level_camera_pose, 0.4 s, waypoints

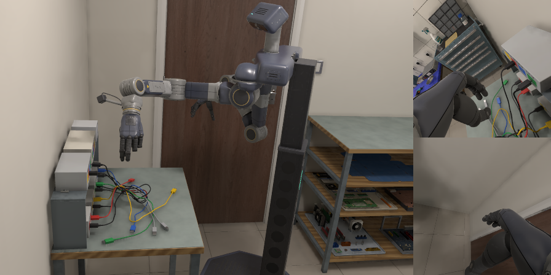R 34 700 2129, 0 100 0, -95 0 30, 96, tips 15 -12 123, 21 106 124, 4 106 125, -13 107 122, -28 104 102. L -233 587 1307, -3 100 0, -17 0 98, 23, tips 15 -28 124, 24 -66 126, 6 -66 126, -10 -40 65, -22 -40 58. Base. Camera 834, 3 36 93, 100 -8 0
R508675782500600500405500530096t500500500i500500500m500500500r500500500l500500500 L442647577497600500483500598023t500500500i500500500m500500500r500500500l500500500 B500500500

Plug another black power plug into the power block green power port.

L440647576496600499480500598024t499500500i499499500m501500500r500500501l501500501
